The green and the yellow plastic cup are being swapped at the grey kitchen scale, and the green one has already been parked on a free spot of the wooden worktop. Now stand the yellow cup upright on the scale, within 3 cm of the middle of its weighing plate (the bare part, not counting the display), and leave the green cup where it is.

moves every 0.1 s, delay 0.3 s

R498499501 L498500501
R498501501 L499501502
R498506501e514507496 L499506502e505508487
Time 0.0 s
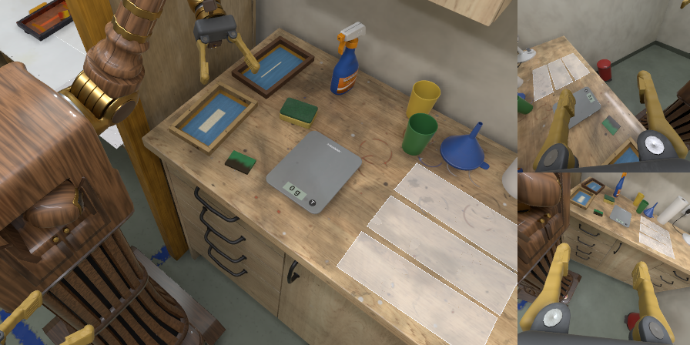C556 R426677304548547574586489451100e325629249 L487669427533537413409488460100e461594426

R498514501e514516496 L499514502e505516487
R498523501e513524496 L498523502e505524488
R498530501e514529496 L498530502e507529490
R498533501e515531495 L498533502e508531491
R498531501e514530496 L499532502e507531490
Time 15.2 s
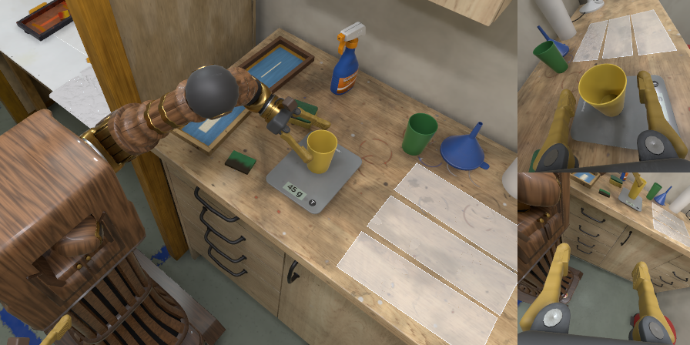C556 R426711304548547574586489451100e326663249 L538716421580545460456500410099e475640393

L475463514507499514500e480497477
L484477510
L492488506502500504500
hold
hold
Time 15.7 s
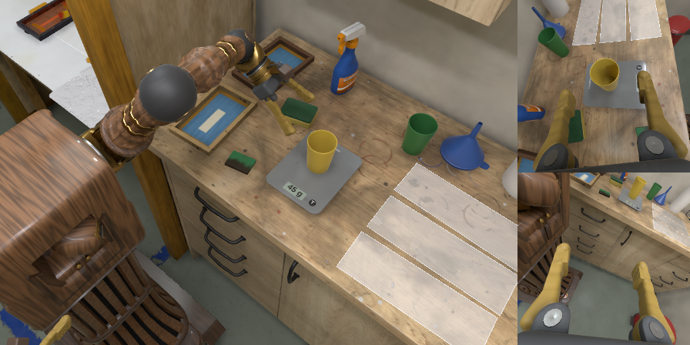C556 R426711304548547574586489451100e326663249 L526699426565569468456500410099e459632383

hold
hold
hold
hold
hold
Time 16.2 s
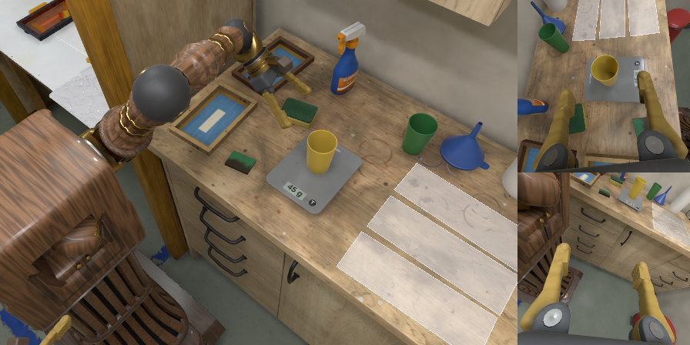C556 R426711304548547574586489451100e326663249 L524696428563572469456500410099e458631383

hold
hold
hold
hold
hold
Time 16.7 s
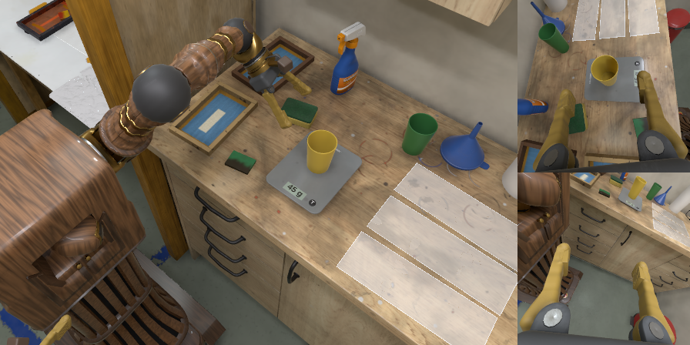C556 R426711304548547574586489451100e326663249 L524696428563572469456500410099e458631383

hold
hold
hold
hold
hold
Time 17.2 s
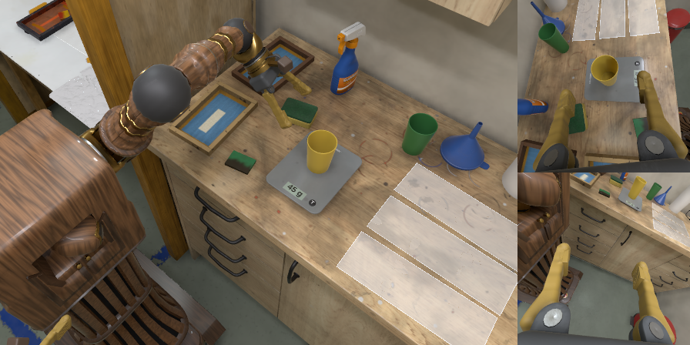C556 R426711304548547574586489451100e326663249 L524696428563572469456500410099e458631383

hold
hold
hold
hold
hold
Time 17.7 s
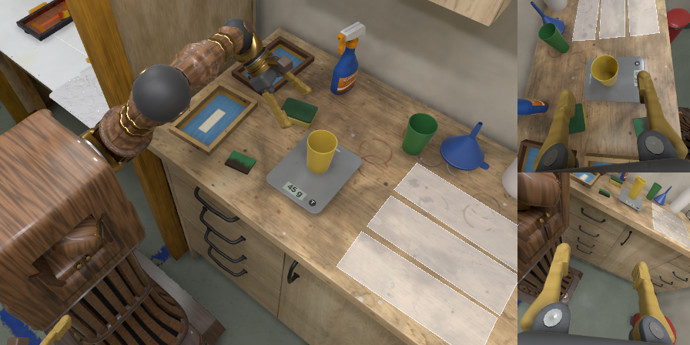C556 R426711304548547574586489451100e326663249 L524696428563572469456500410099e458631383

done
